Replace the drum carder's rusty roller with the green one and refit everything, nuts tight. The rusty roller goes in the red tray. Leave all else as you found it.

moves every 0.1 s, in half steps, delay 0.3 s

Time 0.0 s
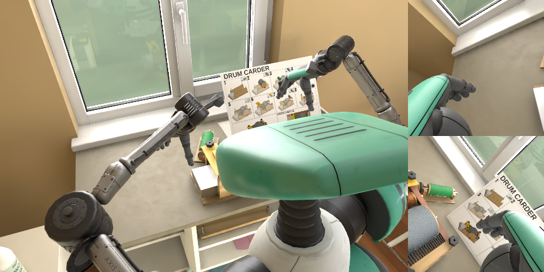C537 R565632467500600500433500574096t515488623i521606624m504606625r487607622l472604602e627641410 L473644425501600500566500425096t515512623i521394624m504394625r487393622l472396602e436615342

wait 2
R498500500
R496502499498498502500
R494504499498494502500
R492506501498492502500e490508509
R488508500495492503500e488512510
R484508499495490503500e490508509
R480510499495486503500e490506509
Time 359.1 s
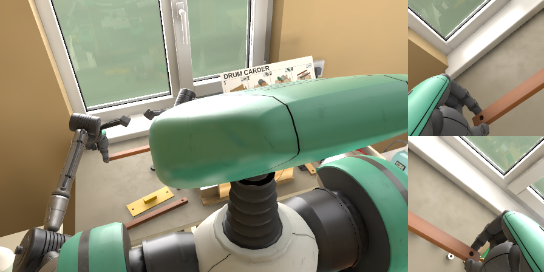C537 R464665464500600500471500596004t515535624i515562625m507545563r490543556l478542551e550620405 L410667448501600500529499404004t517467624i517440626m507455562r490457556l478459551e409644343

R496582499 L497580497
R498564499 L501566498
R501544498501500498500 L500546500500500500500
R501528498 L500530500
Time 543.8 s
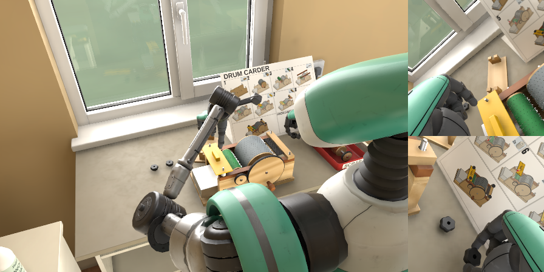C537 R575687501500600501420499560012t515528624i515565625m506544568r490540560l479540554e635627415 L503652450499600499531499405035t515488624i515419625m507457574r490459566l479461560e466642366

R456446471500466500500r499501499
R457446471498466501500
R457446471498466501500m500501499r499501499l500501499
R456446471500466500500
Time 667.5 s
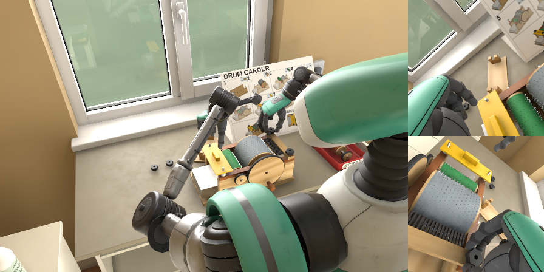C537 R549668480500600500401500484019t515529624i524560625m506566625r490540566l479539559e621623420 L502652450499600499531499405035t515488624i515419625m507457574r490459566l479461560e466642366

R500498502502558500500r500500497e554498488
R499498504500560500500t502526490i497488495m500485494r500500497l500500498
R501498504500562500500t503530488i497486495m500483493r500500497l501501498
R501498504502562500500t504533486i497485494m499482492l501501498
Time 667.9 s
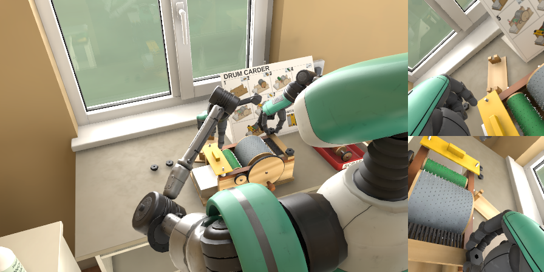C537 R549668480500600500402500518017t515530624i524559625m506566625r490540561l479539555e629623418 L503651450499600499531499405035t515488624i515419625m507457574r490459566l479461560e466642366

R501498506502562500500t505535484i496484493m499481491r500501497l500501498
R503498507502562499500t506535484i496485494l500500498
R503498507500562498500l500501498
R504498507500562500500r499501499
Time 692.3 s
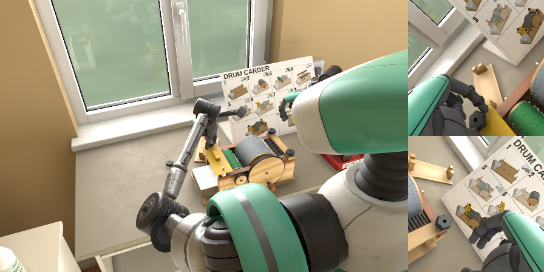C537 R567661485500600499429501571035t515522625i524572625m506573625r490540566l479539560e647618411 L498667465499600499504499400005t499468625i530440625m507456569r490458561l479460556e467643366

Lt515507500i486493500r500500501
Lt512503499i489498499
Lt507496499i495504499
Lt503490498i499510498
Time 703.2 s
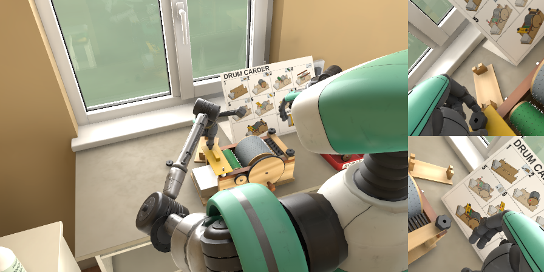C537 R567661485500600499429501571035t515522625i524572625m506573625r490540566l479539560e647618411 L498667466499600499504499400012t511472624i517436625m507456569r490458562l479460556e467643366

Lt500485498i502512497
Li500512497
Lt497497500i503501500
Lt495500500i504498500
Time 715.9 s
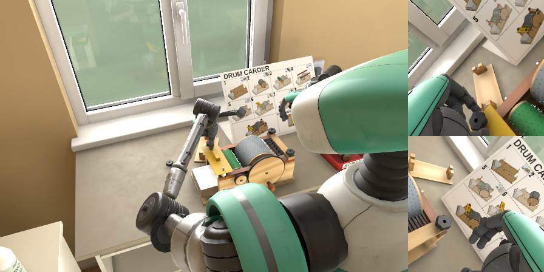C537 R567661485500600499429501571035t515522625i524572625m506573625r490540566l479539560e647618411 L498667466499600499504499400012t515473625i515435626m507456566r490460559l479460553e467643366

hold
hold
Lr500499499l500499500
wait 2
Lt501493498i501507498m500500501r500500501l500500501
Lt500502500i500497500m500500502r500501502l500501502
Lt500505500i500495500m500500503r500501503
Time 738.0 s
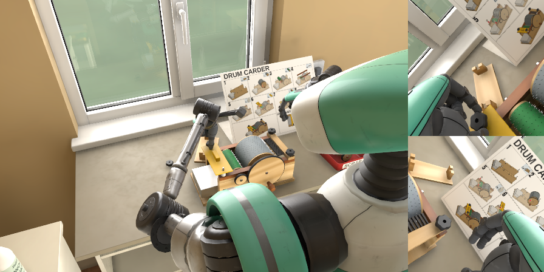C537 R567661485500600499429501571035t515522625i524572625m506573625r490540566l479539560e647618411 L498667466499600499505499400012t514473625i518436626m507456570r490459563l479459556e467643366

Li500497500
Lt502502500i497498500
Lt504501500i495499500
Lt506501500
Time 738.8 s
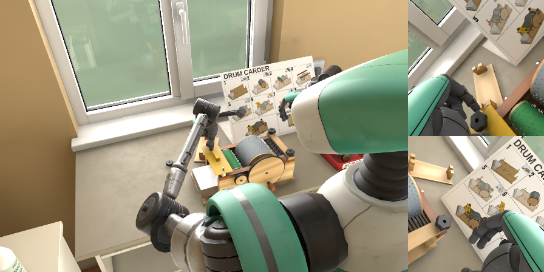C537 R567661485500600499429501571035t515522625i524572625m506573625r490540566l479539560e647618411 L498667466499600499504499400019t516477625i515431626m507456570r490459563l479459556e467643366

Lt498490498i502511498
hold
hold
Lt497490498
hold
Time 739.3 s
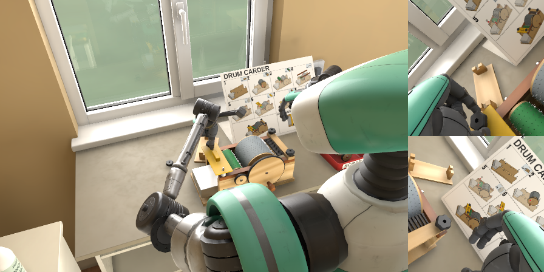C537 R567661485500600499429501571035t515522625i524572625m506573625r490540566l479539560e647618411 L498667466499600499504499400012t516473625i516435626m507456570r490459563l479459556e467643366

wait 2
Li502511497
hold
Lt499493498i501507498
Lt499500499i501500499
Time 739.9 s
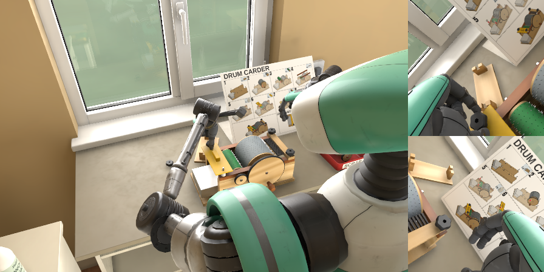C537 R567661485500600499429501571035t515522625i524572625m506573625r490540566l479539560e647618411 L498667466499600499505499400012t515473625i516435626m507456570r490459563l479459556e467643366

Lt498505500i501495500
hold
Lt499503500i499497500
Lt501501500
hold
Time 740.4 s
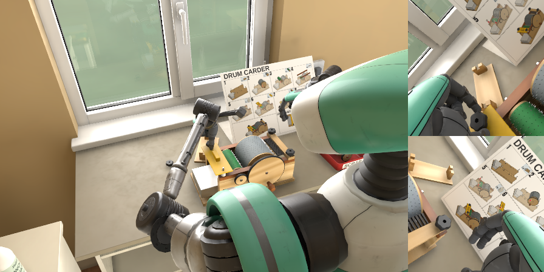C537 R567661485500600499429501571035t515522625i524572625m506573625r490540566l479539560e647618411 L498667466499600499505499400016t514476625i517432626m507456570r490459563l479459556e467643366

Lt499500500
Lt500499500m500500502r500500501l500500501
Lt501499500i499499500m499501504r500501503l500501503
Ll500502503
L500492500t501502500i499497500r500500502l500501502
L500476500
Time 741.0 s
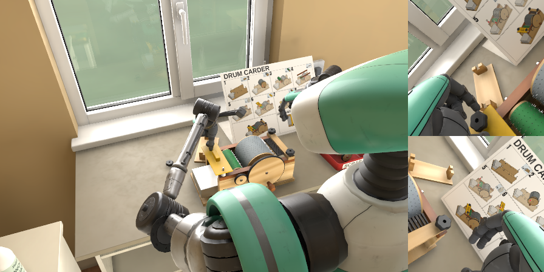C537 R567661485500600499429501571035t515522625i524572625m506573625r490540566l479539560e647618411 L498667466499600499504499400018t514477625i516430626m507456572r490460564l479460557e467643366

L496466499
L486468503500498500500
L470476509500496500500
L452484514500494500500
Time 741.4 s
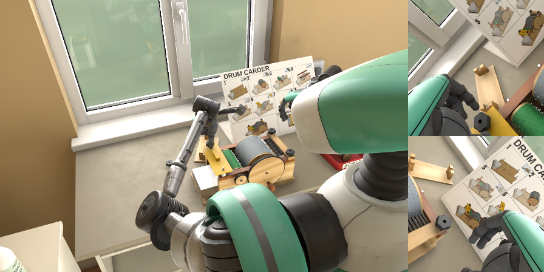C537 R567661485500600499429501571035t515522625i524572625m506573625r490540566l479539560e647618411 L497662466499600499504499400021t515479625i515428626m506457574r490460566l479461559e467641367

L432492519498492499500
L414494524501490498500
L408500525501490498500
L416506525500490500500
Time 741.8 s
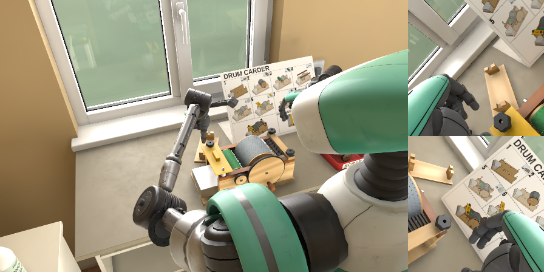C537 R567661485500600499429501571035t515522625i524572625m506573625r490540566l479539560e647618411 L488659469500600499509499400022t515479625i515427626m506457574r490460566l479461559e465638368

L425514522502490501500
L434526519502492501500
L444542515502492501500
L452556514502492501500
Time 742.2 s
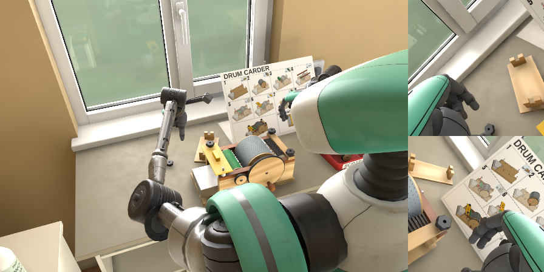C537 R567661485500600499429501571035t515522625i524572625m506573625r490540566l479539560e647618411 L467662475500600499517499401022t515479625i515427626m506457574r490460566l479461559e464634369

L462570510502492501500
L473580508500490500500
L482582505500490500500
L491574503502492501500
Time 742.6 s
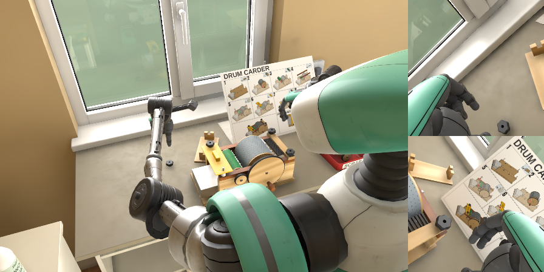C537 R567661485500600499429501571035t515522625i524572625m506573625r490540566l479539560e647618411 L458672478500600499522499402022t515479625i515427626m506457574r490460566l479461559e465635370

L496560499502494501500
L498542499502494501500
L500524500
hold
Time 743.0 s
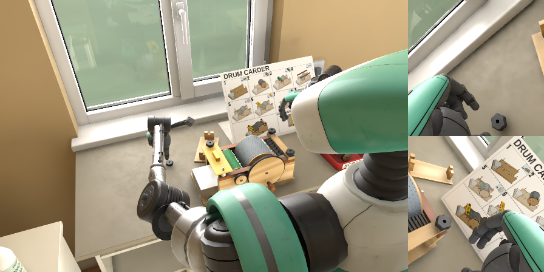C537 R567661485500600499429501571035t515522625i524572625m506573625r490540566l479539560e647618411 L455688478501600499528499404022t515479625i515427626m506457574r490460566l479461559e469638371

hold
hold
L508508503
L516516506
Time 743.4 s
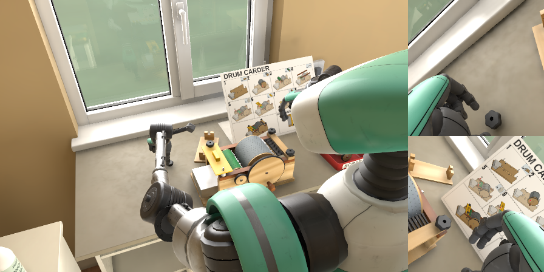C537 R567661485500600499429501571035t515522625i524572625m506573625r490540566l479539560e647618411 L455692478500600500530500404022t515479625i515427626m506457574r490460566l479461559e470639371

L516522506
L509526504
L502524501
L501518498
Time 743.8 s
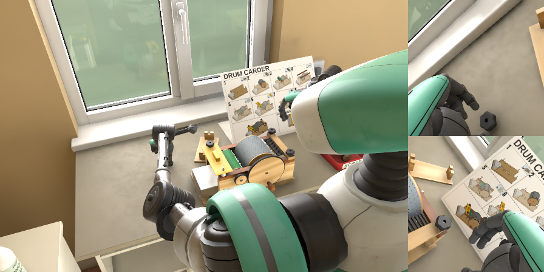C537 R567661485500600499429501571035t515522625i524572625m506573625r490540566l479539560e647618411 L458695479500600500530500404022t515479625i515427626m506457574r490460566l479461559e472639372

L501510498
hold
hold
Lt500495500i500504500
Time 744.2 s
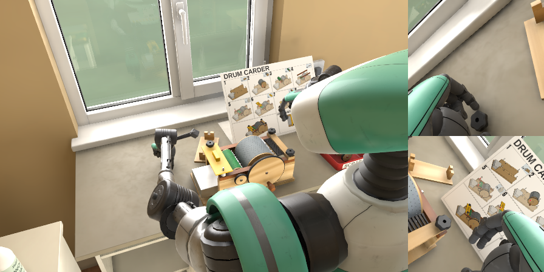C537 R567661485500600499429501571035t515522625i524572625m506573625r490540566l479539560e647618411 L458699479500600500530500404022t515479625i515428626m506457574r490460566l479461559e473639373

Lt500493500i500506500
L498500499t500493500i500506500
Lt500494500i500506500
Lt500495500i500506500
Lt500496499i501505499
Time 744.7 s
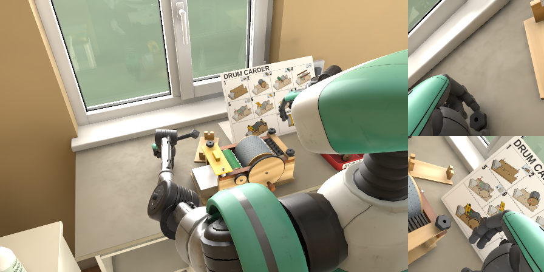C537 R567661485500600499429501571035t515522625i524572625m506573625r490540566l479539560e647618411 L458699480500600500530500404014t515473625i515432626m506457574r490460566l479461559e473639373

Lt500492497i501509497m500500497r500500498l500500498
Lt501488496i502513496r500500497l501500497
L500500500m500500497r500500497
Lt501488497m500500497r500500497l501499497
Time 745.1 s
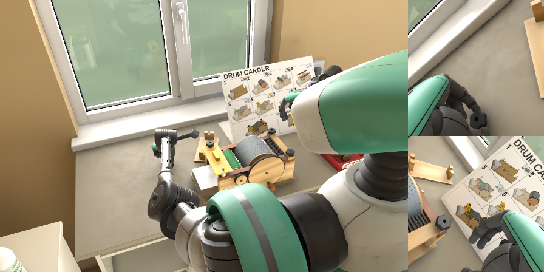C537 R567661485500600499429501571035t515522625i524572625m506573625r490540566l479539560e647618411 L458699479500600500530500404011t515472625i515433626m506457574r490460565l479461559e473639373

Lm500500497r500500497
Lm500500497r500500497l500500498
Lm500500497r500500497l500500498
hold
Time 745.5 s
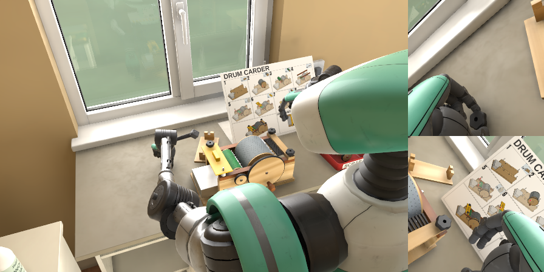C537 R567661485500600499429501571035t515522625i524572625m506573625r490540566l479539560e647618411 L458699479500600500530500404011t515471624i515434625m506456569r490460561l479460555e473639373

Lm500500497r500499497l500499498
hold
L502500501m500500497l500499498
Lm500499498r499499499
hold
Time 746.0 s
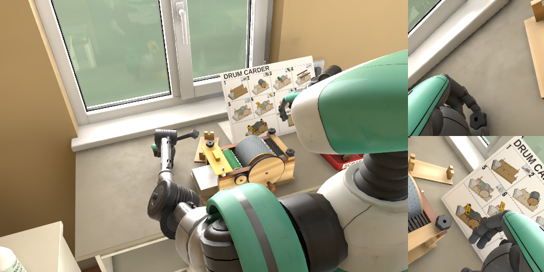C537 R567661485500600499429501571035t515522625i524572625m506573625r490540566l479539560e647618411 L458699479500600500530500404011t515471624i515434625m506456565r490459557l479459552e473639373

hold
L500484500r500498499
L501468498
L508458491500502500500
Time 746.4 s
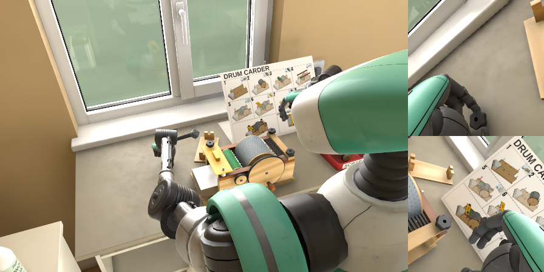C537 R567661485500600499429501571035t515522625i524572625m506573625r490540566l479539560e647618411 L458699480500600500530500404011t515471624i515434625m506455563r490458556l478459551e474639373

L519454482500504500500e469508474
L532450466500506500500
L548450453498508499500
L561450442498510499500
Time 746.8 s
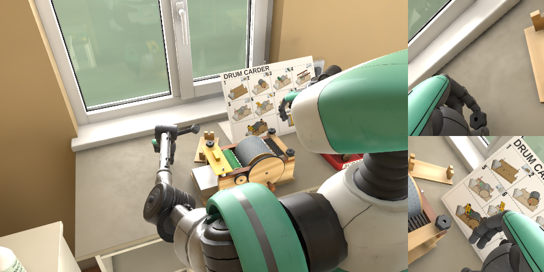C537 R567661485500600499429501571035t515522625i524572625m506573625r490540566l479539560e647618411 L460691478500600500528500404011t515471624i515434625m506455563r490457556l478459551e469640369

L566448438498512499500
L568448435498512499500
L568446435498510499500
L568446435497510498500
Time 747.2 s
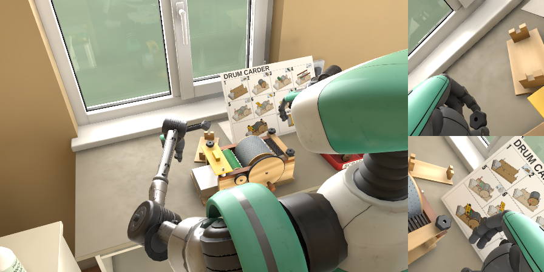C537 R567661485500600499429501571035t515522625i524572625m506573625r490540566l479539560e647618411 L472680466500600500521500402011t515471624i515434625m506455563r490457556l478459551e462645359

L567448436497512498500
L567448436498512499500
L568450438498510499500e490496493
L565454440497510498500
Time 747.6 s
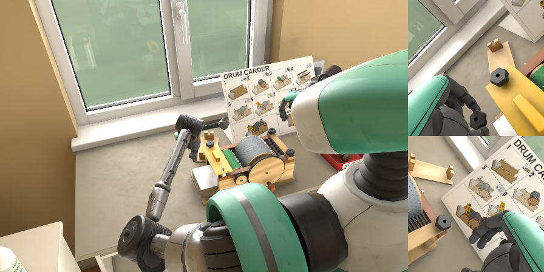C537 R567661485500600499429501571035t515522625i524572625m506573625r490540566l479539560e647618411 L488667450500600500512500401011t515471624i515434625m506455563r490457556l478459551e458648353

L556462446497508498500
L545476458498508499500
L536492469
L519508482
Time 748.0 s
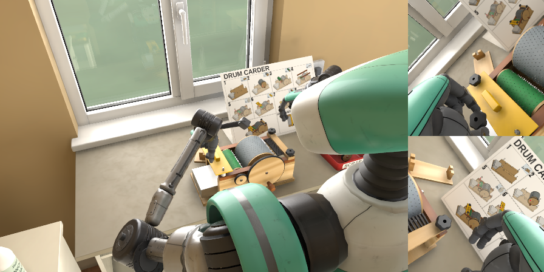C537 R567661485500600499429501571035t515522625i524572625m506573625r490540566l479539560e647618411 L500659438501600500507500400011t515471624i515434625m506455563r490457556l478459551e457647351

L507516493498502499500
L501514498
hold
hold
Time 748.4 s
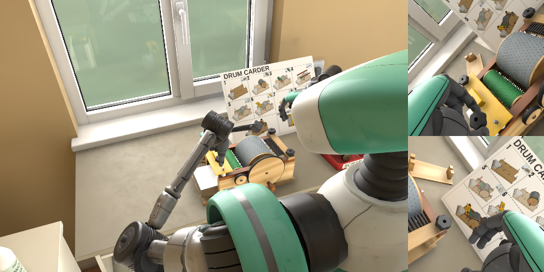C537 R567661485500600499429501571035t515522625i524572625m506573625r490540566l479539560e647618411 L505660434501600499504499400011t515471624i515434625m506455563r490457556l478459551e457649350

hold
L502500501
L504504501499500502500
L506506502501500503500
L506506502
L507506500501500503500
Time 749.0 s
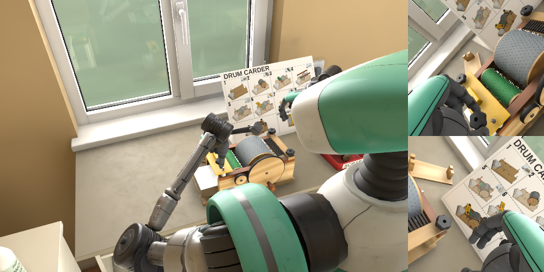C537 R567661485500600499429501571035t515522625i524572625m506573625r490540566l479539560e647618411 L505661434501600499504499400011t515471624i515434625m506455563r490457556l478459551e457649350

L507506500
L506506502
L504508501502500501500
L503506499
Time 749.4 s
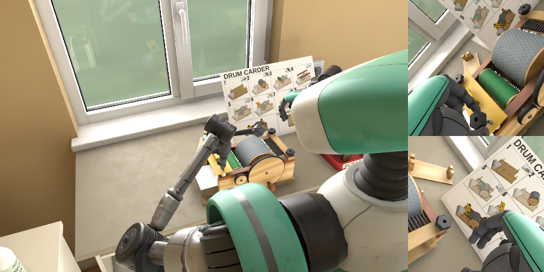C537 R567661485500600499429501571035t515522625i524572625m506573625r490540566l479539560e647618411 L507662434499600499504499400011t515471624i515434625m506455563r490457556l478459551e458650351

L501504498
hold
L500502500
hold
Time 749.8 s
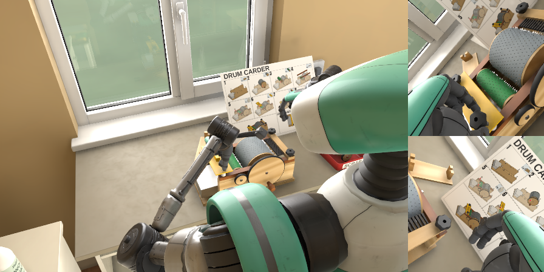C537 R567661485500600499429501571035t515522625i524572625m506573625r490540566l479539560e647618411 L507664434498600500504500400011t515471624i515434625m506455563r490457556l478459551e458650350

hold
hold
hold
hold
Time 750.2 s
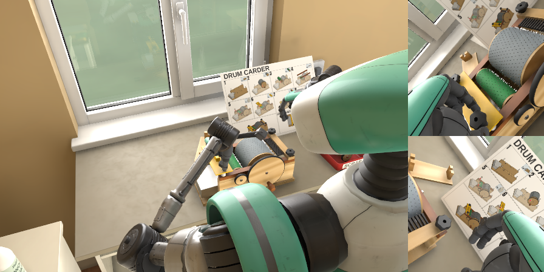C537 R567661485500600499429501571035t515522625i524572625m506573625r490540566l479539560e647618411 L507664434498600500504500400011t515471624i515434625m506455563r490457556l478459551e458650350

L500502500
hold
L498502499
L498502499
L501502498
L501504498
hold
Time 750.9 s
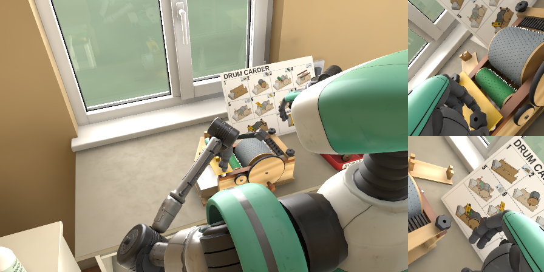C537 R567661485500600499429501571035t515522625i524572625m506573625r490540566l479539560e647618411 L507665434498600500504500400011t515471624i515434625m506455563r490457556l478459551e458651350

hold
L499502502
hold
L500502500
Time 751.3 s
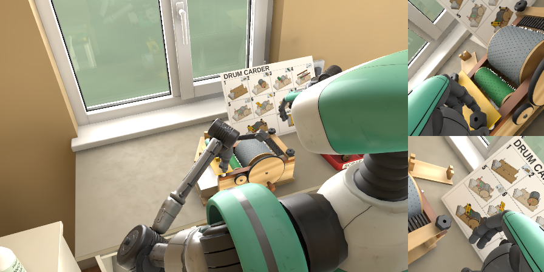C537 R567661485500600499429501571035t515522625i524572625m506573625r490540566l479539560e647618411 L507665434498600500504500400011t515471624i515434625m506455563r490457556l478459551e458651350

hold
L500502500
hold
L500502500
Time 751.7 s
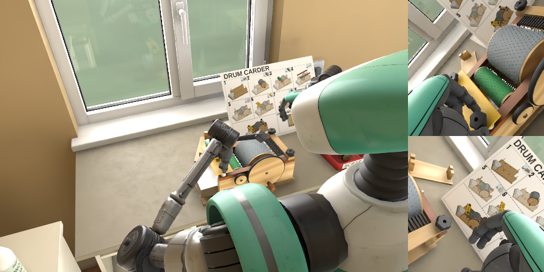C537 R567661485500600499429501571035t515522625i524572625m506573625r490540566l479539560e647618411 L507666434498600500504500400011t515471624i515434625m506455563r490457556l478459551e458651349

hold
L499502502
L499502502
L500502500
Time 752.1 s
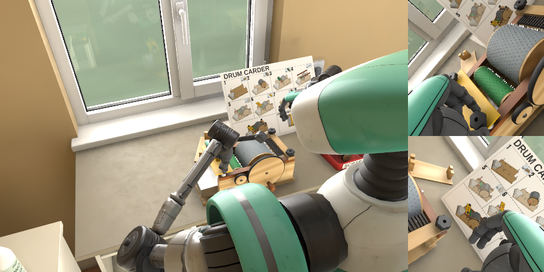C537 R567661485500600499429501571035t515522625i524572625m506573625r490540566l479539560e647618411 L507666434498600500504500400011t515472624i515434625m506455563r490457556l478459551e458651349

L500502500
hold
hold
Lt501496499i501504499m500500501r500500501l500500501
Lt500504500i500496500m500500502r500501502l500501502
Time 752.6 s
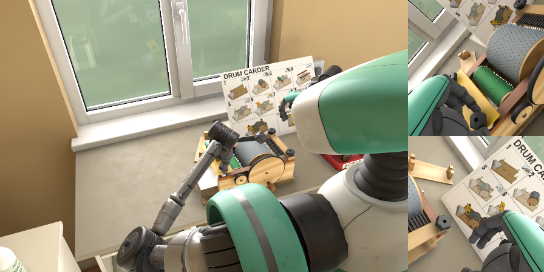C537 R567661485500600499429501571035t515522625i524572625m506573625r490540566l479539560e647618411 L507667434498600500504500400012t516472625i515434625m506455563r490457556l478459551e458651349

Lt500505500i500495500m500500503r500501502
Li499496500m500500503r500501502l501501502
L500500500t501502500r500500502
Lt502500500m500500502l501500502
Lt502499500i500502500r500500501
Lt501495500i500505500m500500502r500500501
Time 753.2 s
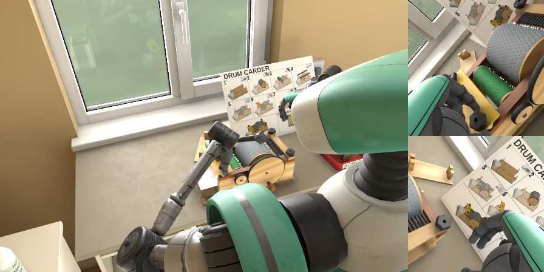C537 R567661485500600499429501571035t515522625i524572625m506573625r490540566l479539560e647618411 L507667434498600500504500400019t516477625i515430625m506456567r490458559l479460554e458651349

Lt500490499i501511499
Lt500487498i502513498r500500501l500500501
Lt497489498
Li502510497m500500501
Lt496489497i503511497
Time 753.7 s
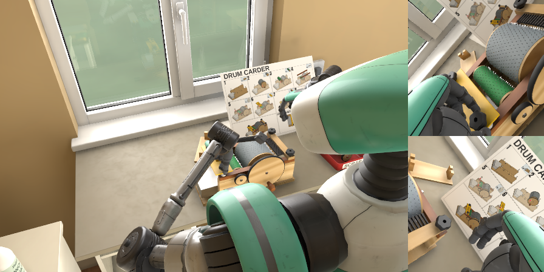C537 R567661485500600499429501571035t515522625i524572625m506573625r490540566l479539560e647618411 L507667434498600500504500400012t517473625i515435626m506456569r490458561l479460555e458651349

Lt495488497i504511497
Lt495487498i505512497
Lt495486498i505512497
Lt496485498i504513497
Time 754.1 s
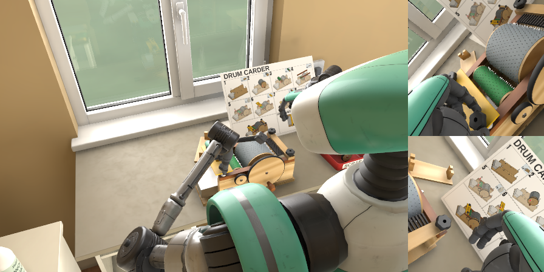C537 R567661485500600499429501571035t515522625i524572625m506573625r490540566l479539560e647618411 L507667434498600500504500400011t512472625i519435626m506456569r490458561l479460556e458651349

Lt498484498i502512497r500500501
L499500502t500485498i500512497
Lt496496499i503501500
Lt495499499i505497500
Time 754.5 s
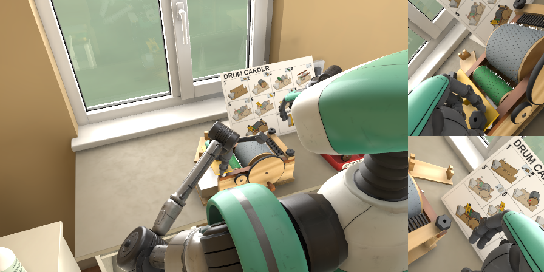C537 R567661485500600499429500571035t515522625i524572625m506573625r490540566l479539560e647618411 L507667434498600500504500400005t504469625i527441625m506456570r490458561l479460556e458651349

Lt496500499i504496500
Lt501503500i499494500
Lt509507500i491492500
Lt515508500i485492500
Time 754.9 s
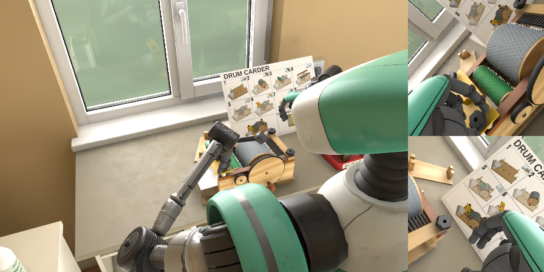C537 R567661485500600499429501571035t515522625i524572625m506573625r490540566l479539560e647618411 L507667434498600500504500400006t499468624i532439625m506456569r490458562l479460556e458651349

Lt516505500i486495500
Lt510499500i492502500
Lt504492499i498508499
Lt501488498i501513498
